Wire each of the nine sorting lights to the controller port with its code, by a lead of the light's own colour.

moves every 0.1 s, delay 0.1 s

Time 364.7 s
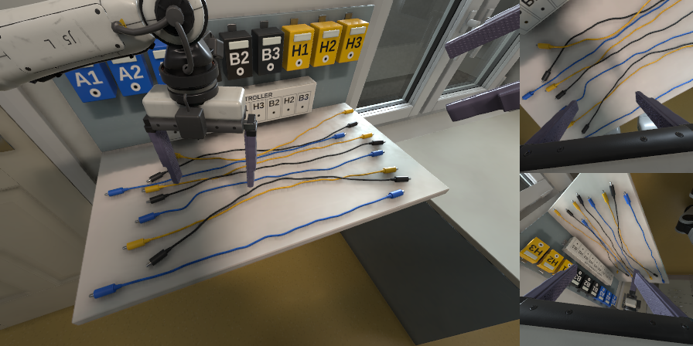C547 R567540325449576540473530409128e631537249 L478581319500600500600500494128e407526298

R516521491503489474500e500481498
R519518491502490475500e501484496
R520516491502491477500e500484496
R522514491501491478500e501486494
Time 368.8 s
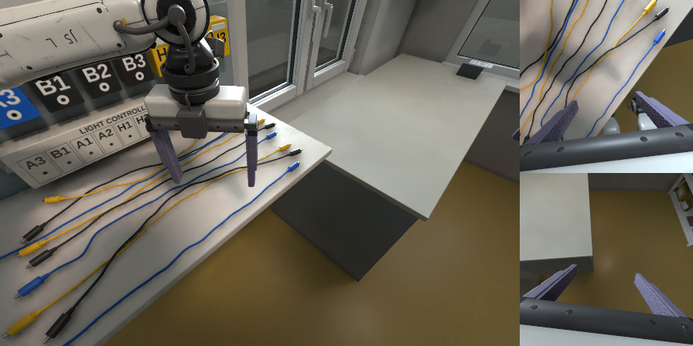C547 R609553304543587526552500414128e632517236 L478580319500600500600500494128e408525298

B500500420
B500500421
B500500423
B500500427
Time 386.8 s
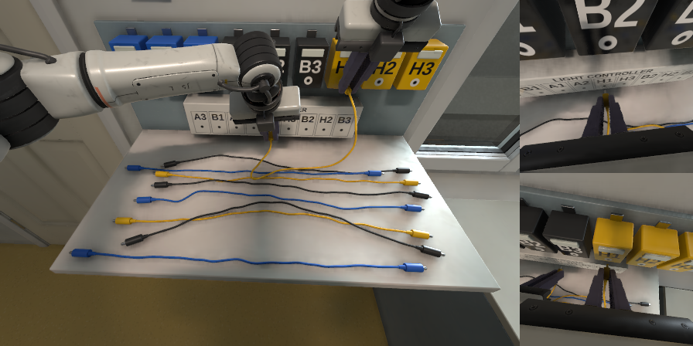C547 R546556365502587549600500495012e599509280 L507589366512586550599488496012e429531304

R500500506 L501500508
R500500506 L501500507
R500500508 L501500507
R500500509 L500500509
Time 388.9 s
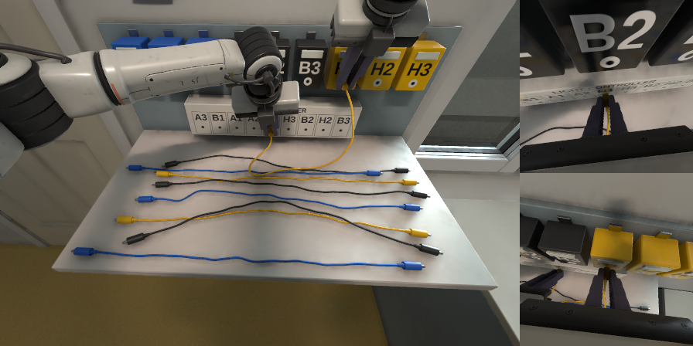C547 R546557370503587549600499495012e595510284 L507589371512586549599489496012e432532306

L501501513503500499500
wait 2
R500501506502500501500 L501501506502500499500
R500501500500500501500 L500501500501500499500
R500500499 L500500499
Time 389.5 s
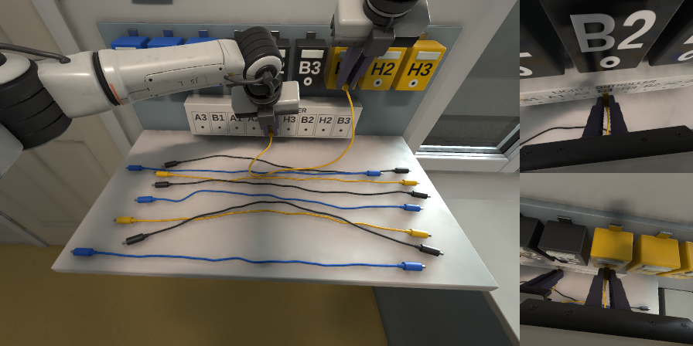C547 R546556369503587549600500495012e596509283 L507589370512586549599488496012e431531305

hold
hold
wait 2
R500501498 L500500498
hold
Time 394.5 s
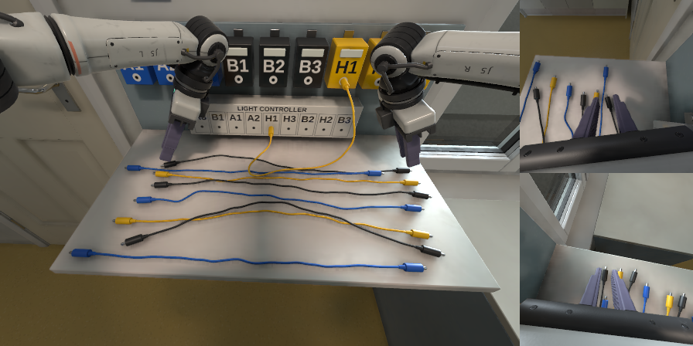C547 R587590345550587500501500400022e598520285 L443590350451586490481500598031e426521302

R500500501 L500499501
hold
R500500501 L500500501
hold
hold
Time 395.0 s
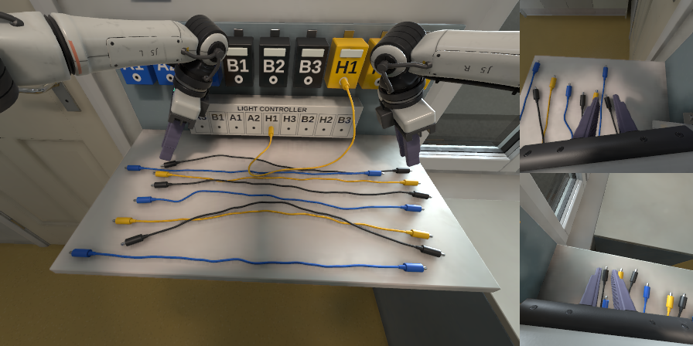C547 R588590345550587500501500400022e598520285 L443590350451587491481500598031e426521302

R500509500 L511502501500499500504
R501518499 L520505503500497500500
R501521499500501499500 L518513503
R500519500 L510519502
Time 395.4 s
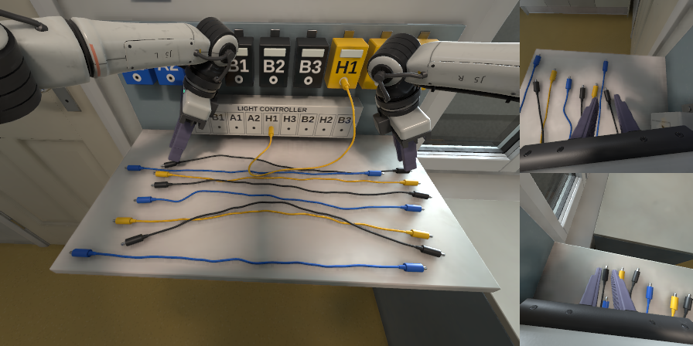C547 R588597345550586500500500400022e598523286 L449594351451586489478500598035e432523304

R499513500500500500500 L504520501
R500508500 L500517501
R500504500 L494510499
L487504497
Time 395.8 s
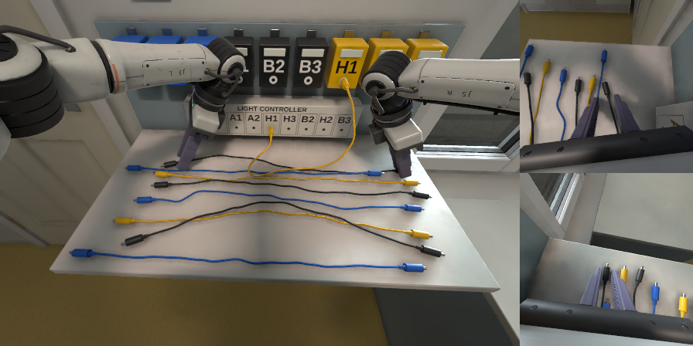C547 R588600345550587500500500400022e597525286 L449600351451586489478500598035e433527304

L483503496
L483502497
L487503498
L492504499500500500500
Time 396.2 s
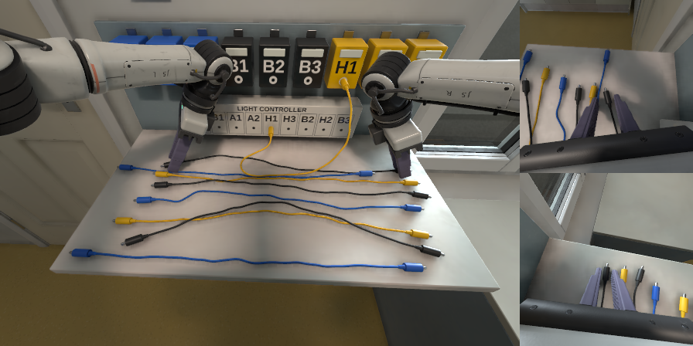C547 R588600345550586500500500400022e597525286 L444600350451587489478500598035e427526304

L495504499
hold
hold
hold
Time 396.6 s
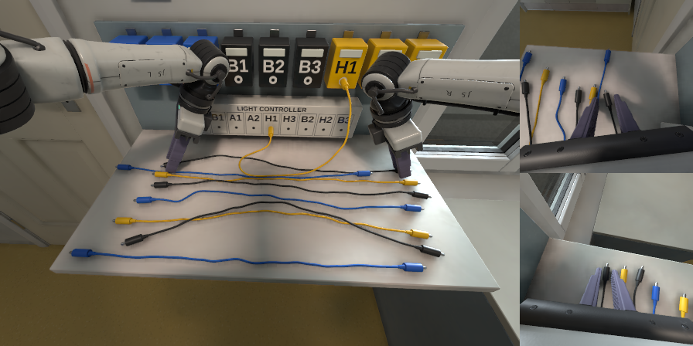C547 R588600345550586500500500400022e597525286 L443600350452587489478500598035e426526304

L495494499
L492486499500501501465
L486483501500504500500
L481488502500506500500
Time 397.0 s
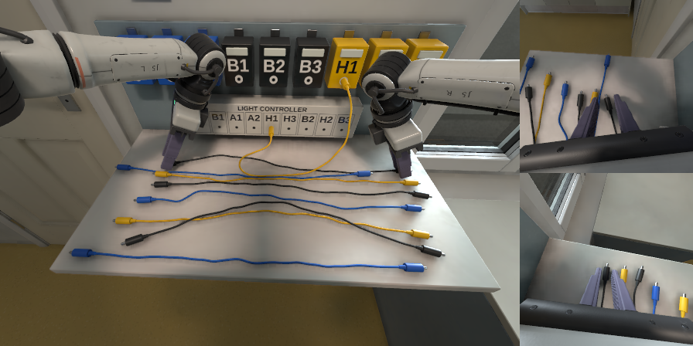C547 R588600345550586500500500400022e597525286 L439594350451587491482500598026e423523302

L480501502500505500500
L483512500
L490514499
L497511500
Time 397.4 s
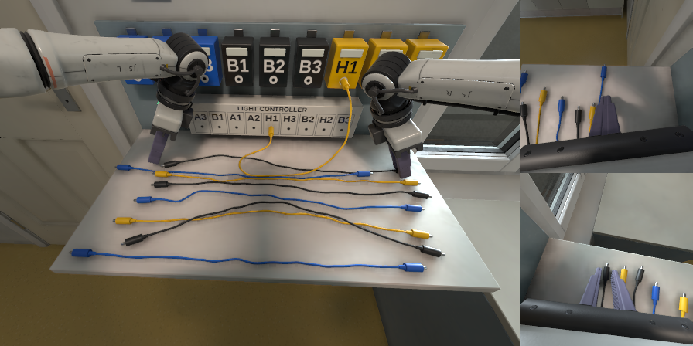C547 R588600345550586500500500400022e598525286 L433598350451587492485500599000e417524301

L501507501
L501504500
L500502497
L500501494
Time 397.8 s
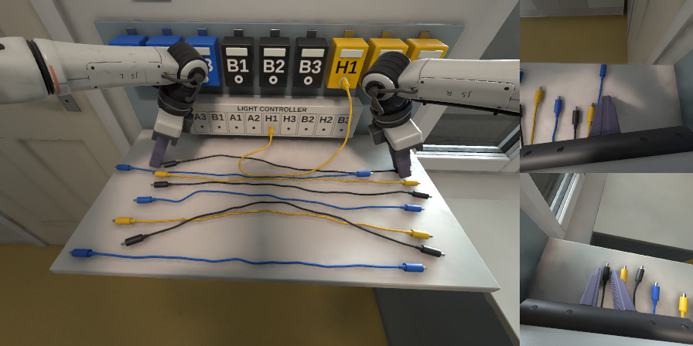C547 R588600345550586500500500400022e597525286 L433600350451587492485500599000e417525301

L501500492
L502500491500500500539
L501500494
hold
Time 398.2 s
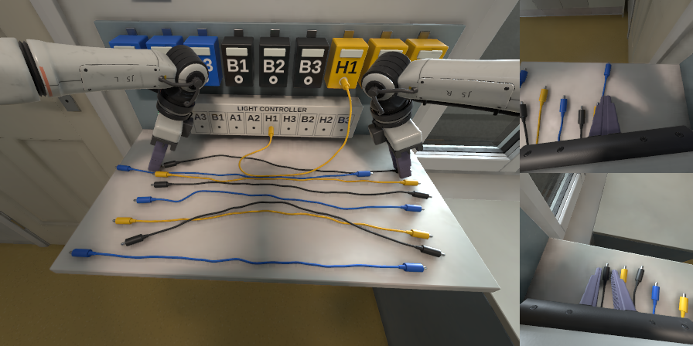C547 R588600345550586500500500400022e597525286 L434600346451587493485500599000e415524300

hold
hold
hold
hold
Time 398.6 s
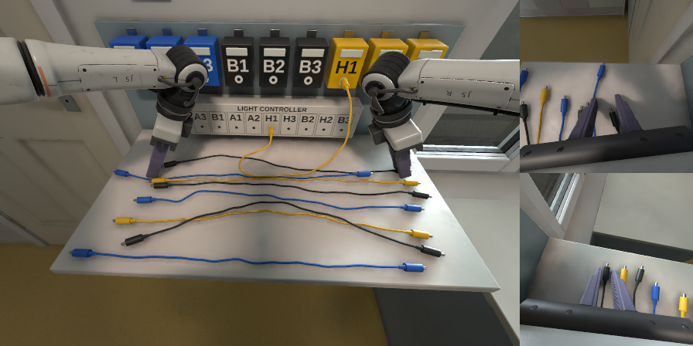C547 R588600345550586500500500400022e597525286 L434600346451587493485500599039e415524300

hold
L501500501
L507500503
L515500505
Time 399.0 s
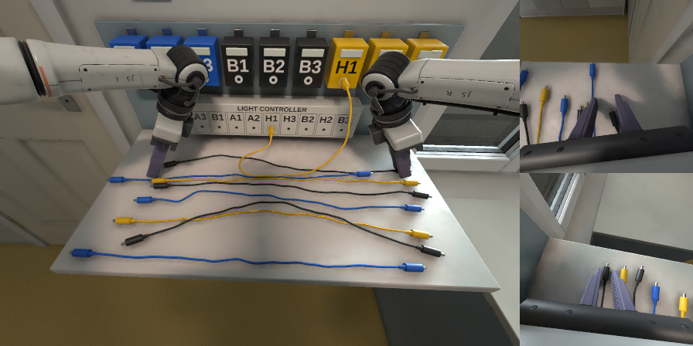C547 R588600345550586500500500400022e598525286 L436600347451587492485500599039e416524301

L520501507
L521501508
L515501506
L507501503
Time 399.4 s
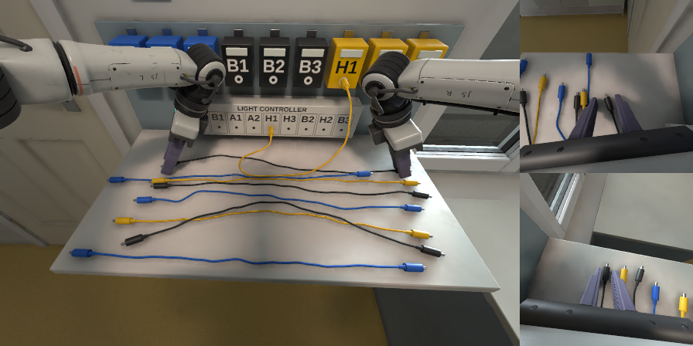C547 R588600345550586500500500400022e597524286 L443600350451587492485500599039e424526303

L502501501
L501501501
hold
hold
R500501500500500500478 L500501500500500500461
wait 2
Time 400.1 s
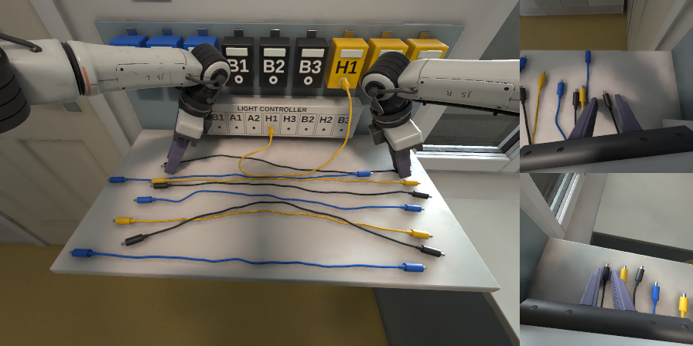C547 R588600345550586500500500400022e597525286 L443600350450587493485500599033e425526303

hold
hold
hold
R500500501 L500500500
R499492498500499500500 L500493497
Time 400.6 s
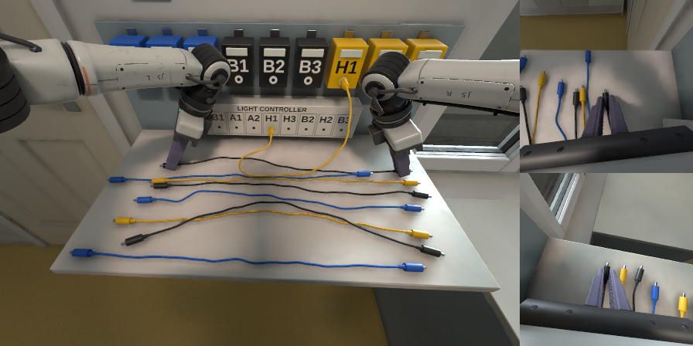C547 R588600345550586500500500400012e597525286 L443600350451587493485500599012e425526303

R498484492500498500500 L501484492501502499500
R495477480501495501500 L503476479501507499500
R492475467501491501500 L505475466501511499500e475475488
R491481459500487501500 L507481459502514498500e474471484
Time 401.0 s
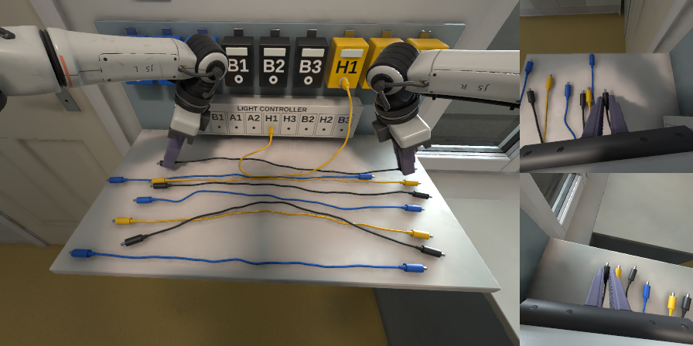C547 R585592336549587506509502400012e604519280 L445592341451587499495498600012e417518300

R490488455500486501500 L508488455502516497500e477472483
R489491456500485501500 L512491455501517498500e483479486
R488490460500485501500 L519490458501518498500
R487488471500485500500 L529489468502518498500
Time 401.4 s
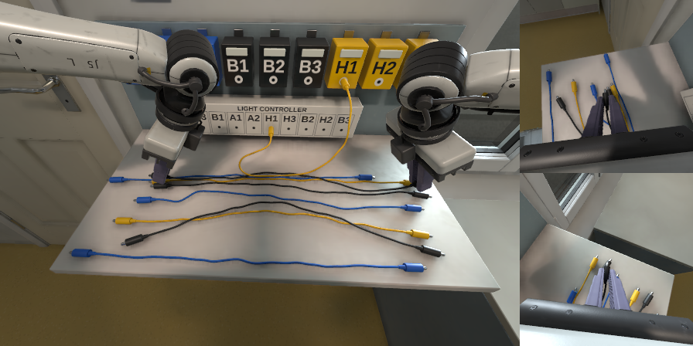C547 R580587318545587518531503405012e615516270 L450587323456589515521494597012e409508294

R487487483500485500500 L538486480502518497500
R487488496500484501500 L543485494501518497500
R487489506500484501500 L544484506502518498500
R486491512500485501500e501494497 L543484514503518498500
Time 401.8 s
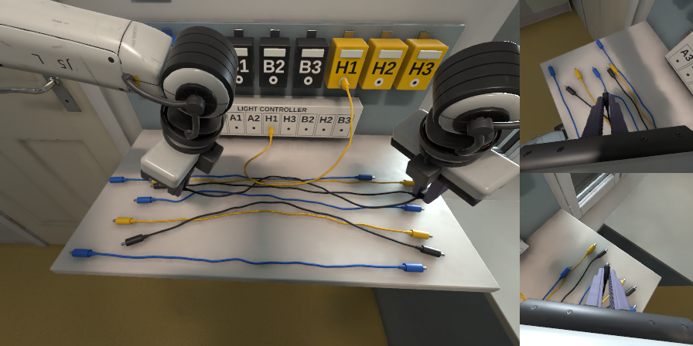C547 R574581315539587529553504415012e617514266 L468580319466589529547489588012e418504295

R486492516501484501500e499495498 L541484518503518497500
R486494519501484501500 L539484520502518497500
R486495520501485502500 L539484522503518497500e514494500
R486496520501485502500 L538484524503518497500
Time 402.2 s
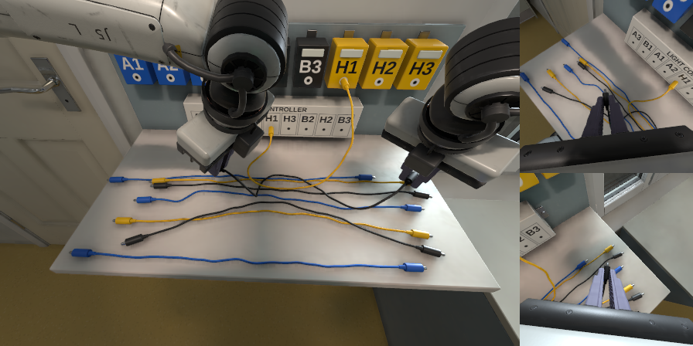C547 R569578321531588537569506428012e617512266 L483574326477589539566485574012e426502296

R486496521502484501500 L537484525503518497500
R486496522502484501500 L537484526503519497500
R486497523501484501500 L537484526503519497500
R487498524501484501500 L536484527503518497500
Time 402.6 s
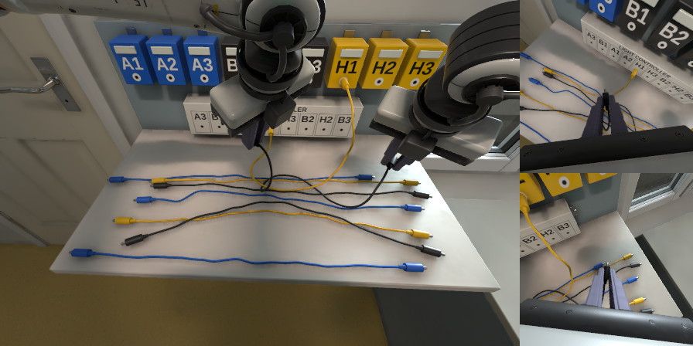C547 R563577331520587544584508447012e616513267 L500566337492588547583480552012e432502297

R487500525501484501500 L536485527504518497500
R487502527502485502500 L535485528504518497500
R487505529502485502500 L534485529503518497500
R489511533501484501500e494506509 L530488530503518497500
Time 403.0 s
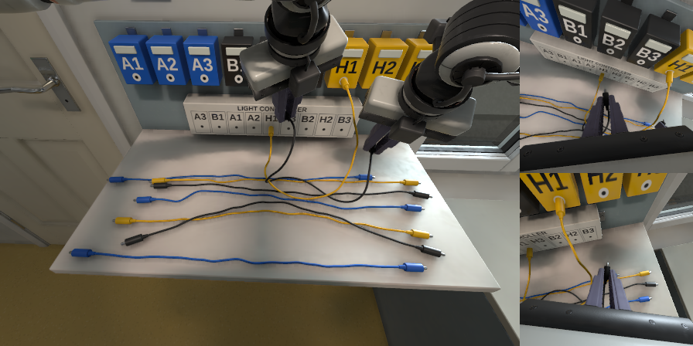C547 R557577342507587549594511468012e616516269 L516560349509586550593474527012e437505298

R491517537501484501500 L525492529504518497500
R494521535502486501500 L517495525503516497500
R497522529502489501500 L510498519502513498500
R499517522501493501500 L505499513502509498500
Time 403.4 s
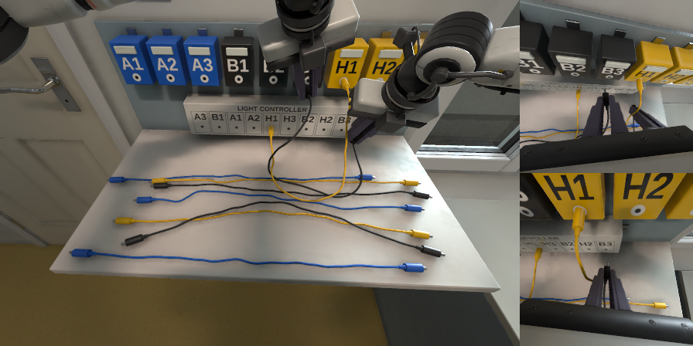C547 R554586359494586550599512492012e613521274 L526557362526583549595470500012e439509300

R499512515500496500500 L502500508501505499500
R499506507 L501500504
L501500501
hold
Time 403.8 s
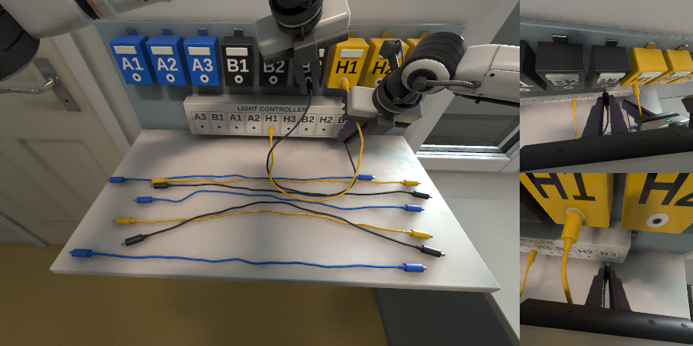C547 R553589363492586550599512496012e611523276 L527556364529583548595469495012e439511301

hold
hold
hold
R500500503 L500500503501500500500
R500500506 L500500506
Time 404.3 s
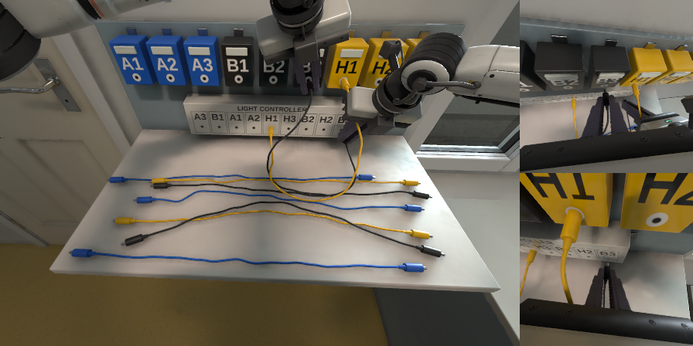C547 R553589364492586550599512495012e611524276 L526556365529582549595469495012e439511301

R500500507 L500501506
R500500507 L500500506
R500500508 L501499508
R500500511 L501500511501499499500
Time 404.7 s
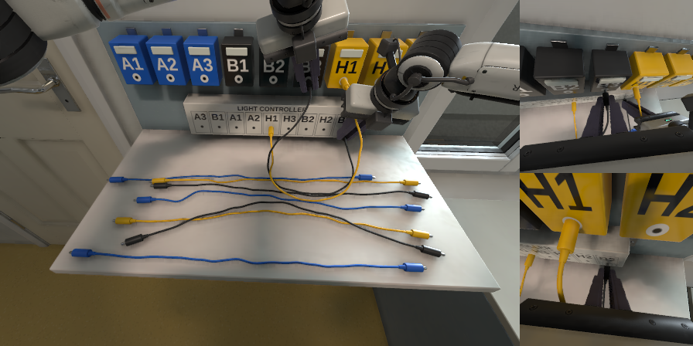C547 R554589366492586550599512495012e610524278 L526556367529583548595470495012e441511301

R501500516502500500500 L501501516503499499500
R501501519504500500500 L501501520504499500500
R501501517 L501501517
hold
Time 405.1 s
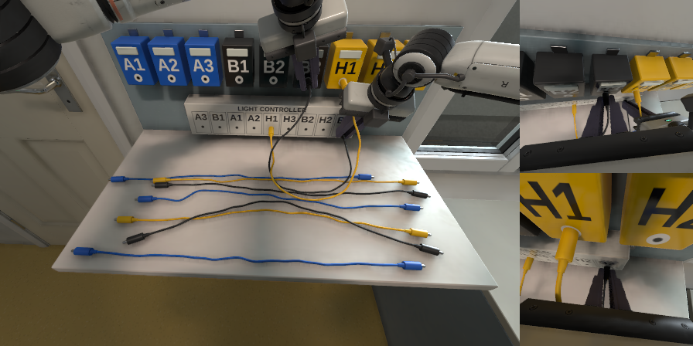C547 R554589369492586550599511496012e608525281 L527557370528583549595470496012e443512303

hold
R501501516504501501500 L501501516504499498500
hold
L501501517
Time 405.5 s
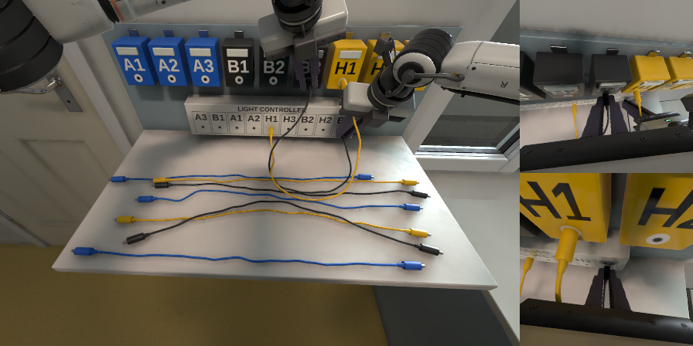C547 R554589369492586550599512495012e608525280 L527557370528583549595470496012e443512303

hold
L501501517
R500501515 L501501516
R500501514 L501501515
R500501514503500501500
hold
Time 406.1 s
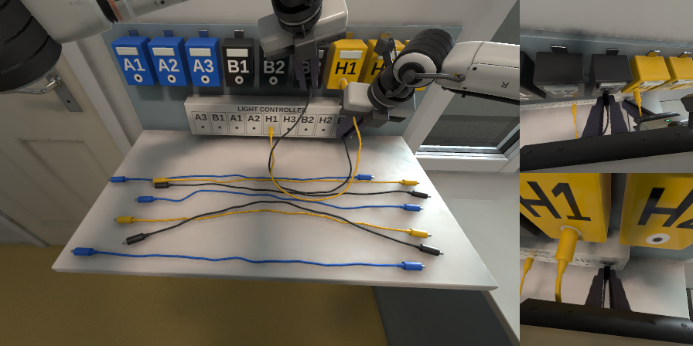C547 R554589369492586550599512495012e608525280 L527557370528583549595470496012e443512303

hold
R500500507502500501500 L500501507502500499500
R500500501501500501500 L500500500501500499500
R500500499 L500500499
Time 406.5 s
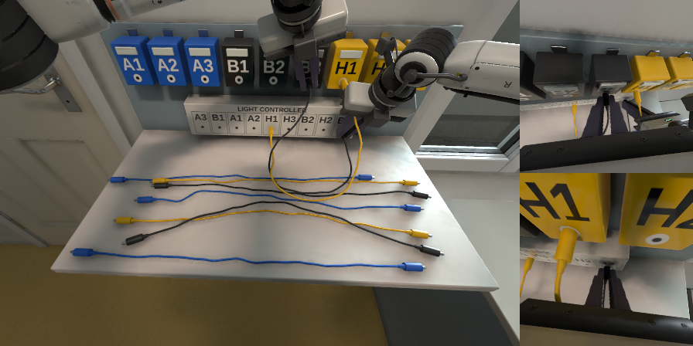C547 R554589367491586550599512495012e609524278 L527556368529582549595469496012e441512301

hold
hold
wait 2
R500500499 L500500498
R499500498
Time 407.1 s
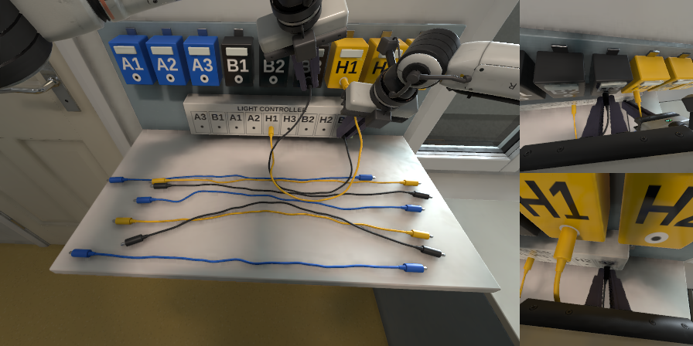C547 R554589367491586550599513495012e609524277 L527556368529582550595469496012e441512301

hold
hold
hold
hold
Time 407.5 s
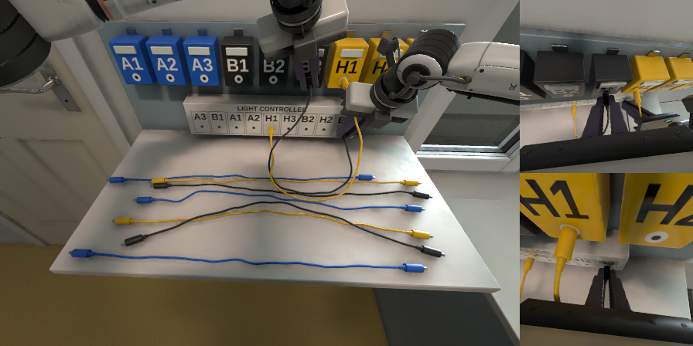C547 R554589367491586551599513495012e609524277 L527556368529582550595469496012e441511301

R500500498499500500511 L500500498499501500510
hold
hold
hold
hold
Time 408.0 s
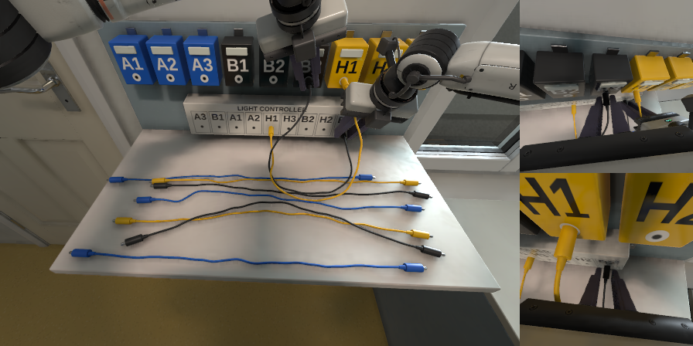C547 R554589367491586550599513495023e609524278 L527556368529582549595469495022e441512301

hold
R500499500 L499499499
R500496498 L498494496
R500491495500501500500 L494489492500499500500
R502486491500504499500 L486487487500496501500
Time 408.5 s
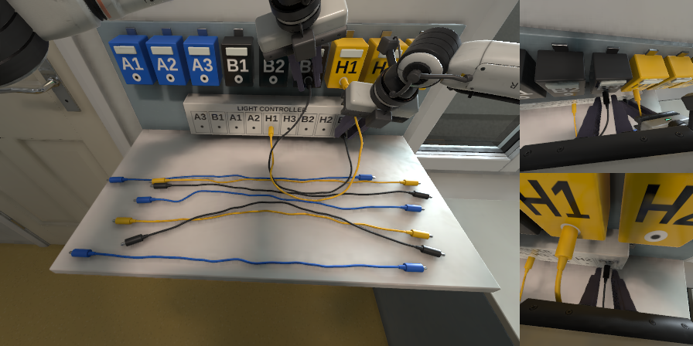C547 R554588366491586550599513495023e610523277 L526555367529582549595469495022e439510301

R503483489499508499500 L478488483499492501500
R504482488499514499500 L473496483498488502500
R504484486499517499500e494483500 L470504485497485502500
R508487484499518499500 L469508486497483503500
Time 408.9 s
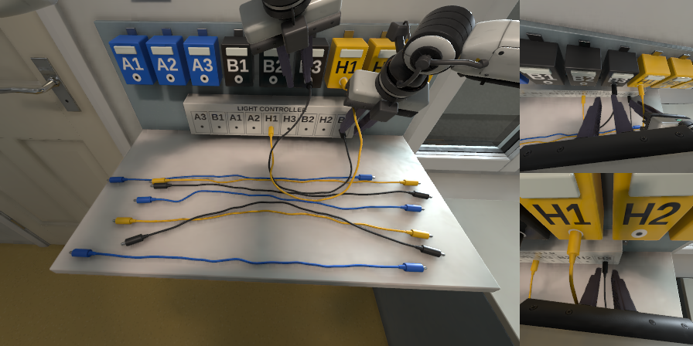C547 R555581361500587550597511479023e609518276 L516552360520583551595471509022e432505298

R511490483499519499500 L468510487497483503500
R512494483498519499500 L469511487497484503500e490492495
R513497483498518499500 L469512488497484503500
R514498483499518499500 L469512488497483503500
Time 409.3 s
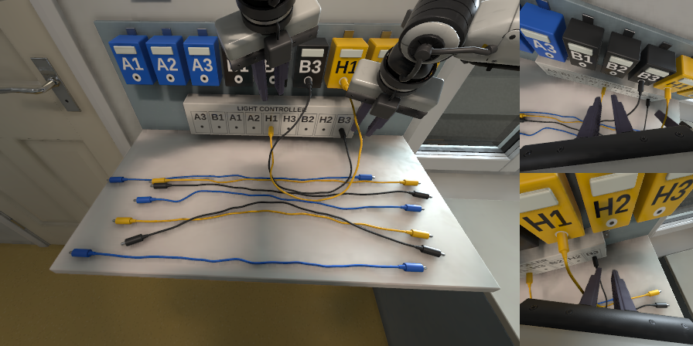C547 R560577354515587546588510453023e608514276 L502556354504586551591475534022e427502296

R515499483499518499500 L469512487497483502500
R514500483498518499500 L469513488497484502500
R514502484498519499500 L469513488497484503500
R515503484499519499500 L469513488497483503500
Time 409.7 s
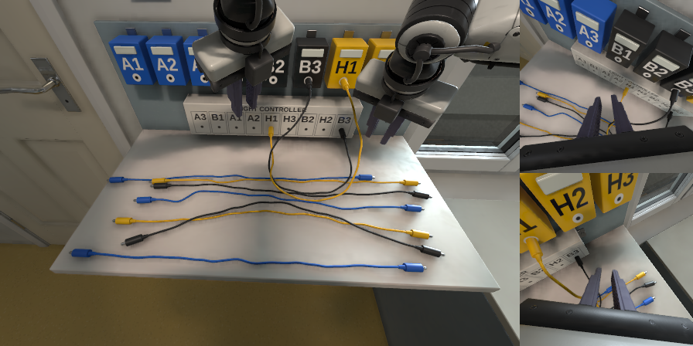C547 R567577346530588537569507428023e607512276 L487562348487588546578481559022e424502296

R516503483499518499500 L470513488497483503500
R516502483498518499500 L470513489497484503500
R515503484498519499500 L470514489497484503500
R514504484499519499500 L469514489497483502500
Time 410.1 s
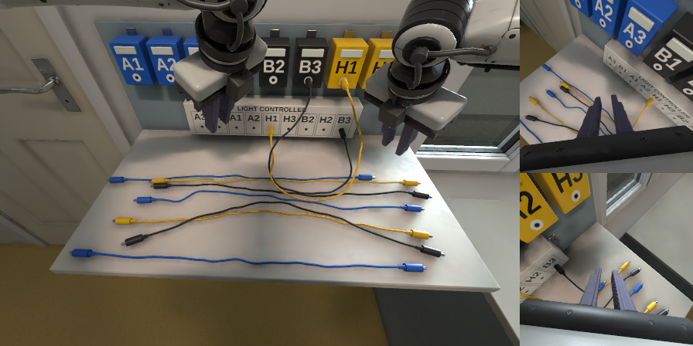C547 R574578338540588525546505411023e607512276 L473568343473589537561486578022e420504295

R515504484499518499500 L469514488497483502500
R516504484498518499500e500498499 L470514488497484503500
R516505485498518499500 L470515489497484503500
R515507486499518499500 L470516489497484503500e491504499
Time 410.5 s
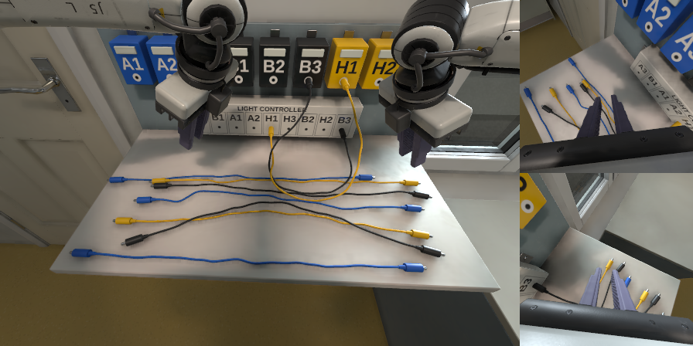C547 R580580331546588512519503402023e607512276 L460574338462589525540492591022e415506295

R515509486499519499500 L471516489497483502500
R515512489499519499500 L472517490498483502500
R513515492499518499500 L473520492498484503500
R510516495499518499500 L479521494497484503500
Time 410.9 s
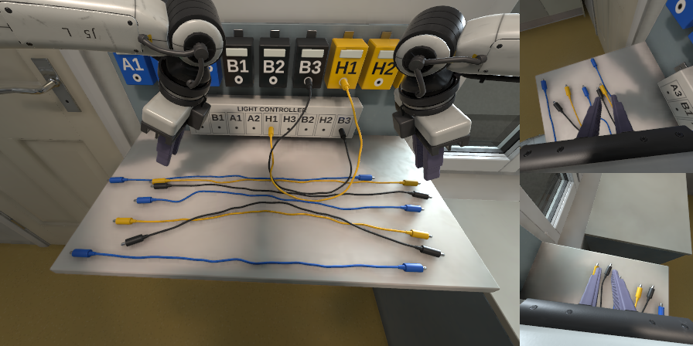C547 R587585326549587497491502400023e607515277 L447583334454588511516496599022e411510295

R507515498498517499500 L486521497497484502500
R505511500499515499500e491501507 L492518499498487502500
R503508500500511499500e491495505 L495513500499490502500
R501503500500505500500e495495502 L498505500499495501500
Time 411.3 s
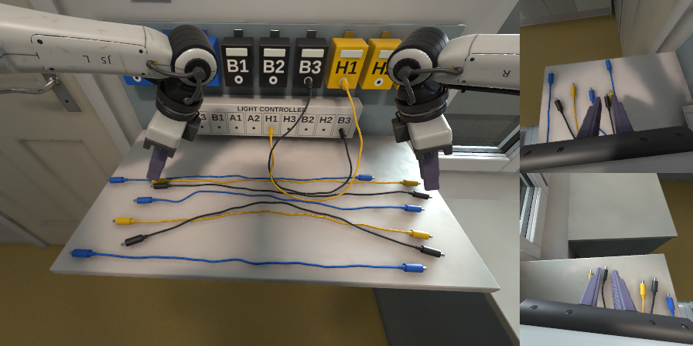C547 R589590326548586485470500405023e604516280 L443590333450587499497499600022e413514297

Re499500501 L500501500
R500500500500500500500
hold
L500500500
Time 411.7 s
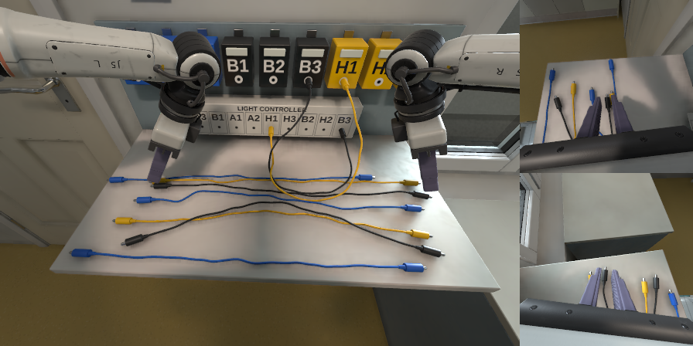C547 R589590326548586484467500405023e604516280 L442590333450587497494500600022e413515298

hold
R500500501 L500500501
hold
hold
R500502500 L498501500500499500504
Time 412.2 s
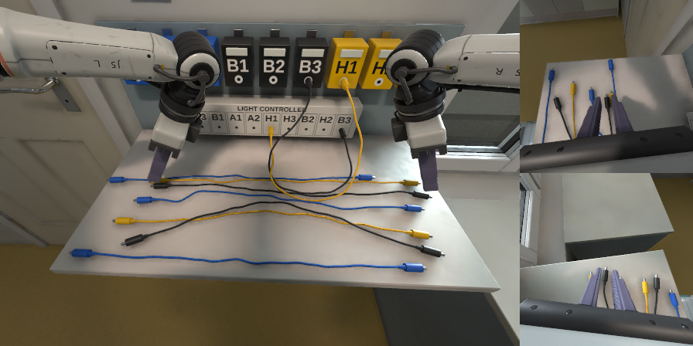C547 R589590326548586484467500405023e603516280 L442590333450587497494500600022e413515298

R499509500500497500500 L488506499500498500500
R499516501500495500500 L479511499500497500500
R500519501500496500500 L478515499
R500519500 L482517498500499500500
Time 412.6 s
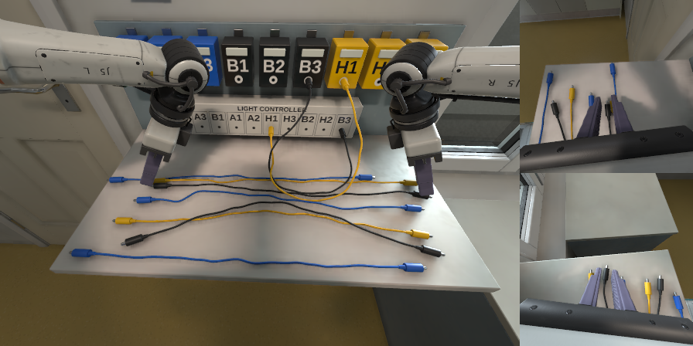C547 R589597326548586486472500404023e604518281 L434596332450587496491500600026e408517296

R501514499 L490516499
R500508500 L497513500
R500504500 L501508500
L503505500
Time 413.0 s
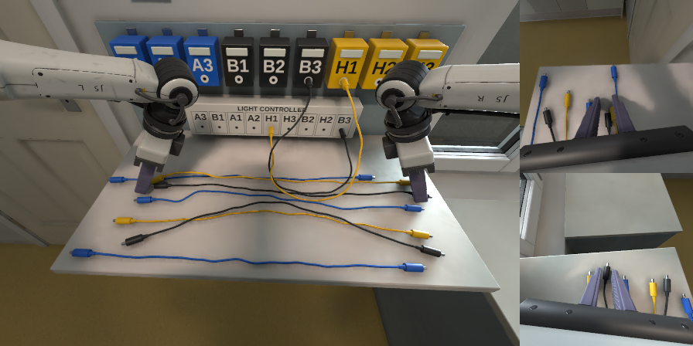C547 R589600326548586486473500404023e604520281 L433600332450586496491500600026e407519296

L509502501
L517502502
L523502502
L524502502
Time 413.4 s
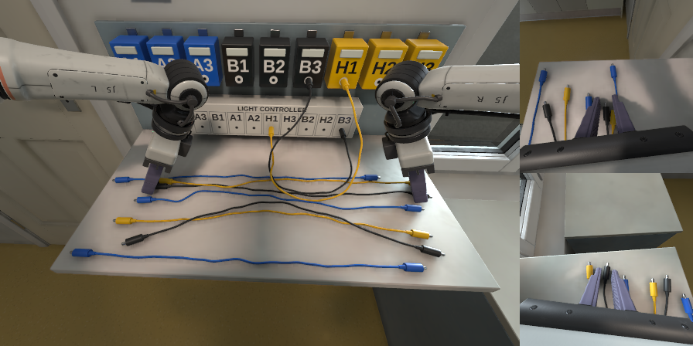C547 R589600326548586486472500404023e604520281 L438600333449586496490499600026e411520298

L518503501
L510504500e509499503
L505504500
hold
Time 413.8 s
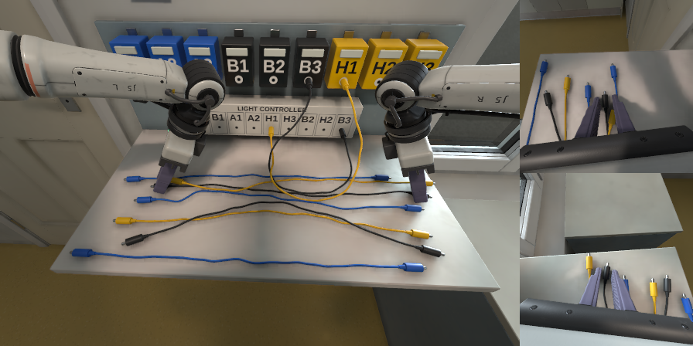C547 R589600326548586486472500404023e604520281 L442600334449586496490499600026e415519300

hold
hold
hold
L500494499
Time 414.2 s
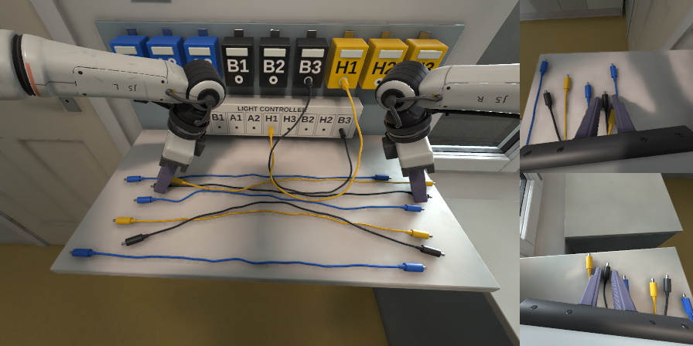C547 R589600326548587486472500404023e604520281 L442600334449586496490499600026e415519300

L496486498
L487483499
L481488500
L480500501500501500500
